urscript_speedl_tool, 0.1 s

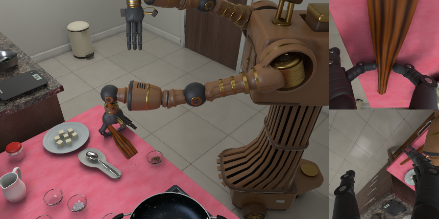R -128 558 1184, 0 100 0, -4 0 -100, 126, tips 0 -75 145, 23 74 147, 0 74 147, -23 74 147. L -239 920 970, -5 100 7, -82 0 -57, 30, tips 0 25 128, 23 -93 137, 0 -22 129, -23 -93 137. Camera 921, -1 63 78, 100 1 0

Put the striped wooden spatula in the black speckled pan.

speedl(in_tool([-0.003, 0.000, -0.005, 0.00, 0.00, 0.00]), a=5) # right
rq_move(0) # right
set_thumb([0.000, 0.000, 0.000]) # right
set_index([0.000, 0.000, 0.000]) # right
set_middle([0.000, 0.000, 0.000]) # right
set_ring([0.000, 0.000, 0.000]) # right
speedl(in_tool([0.001, -0.002, -0.023, 0.00, 0.00, 0.00]), a=5) # left
rq_move(225) # left
set_thumb([0.000, 0.000, 0.000]) # left
set_index([0.000, 0.000, 0.000]) # left
set_middle([0.000, 0.000, 0.000]) # left
set_ring([0.000, 0.000, 0.000]) # left
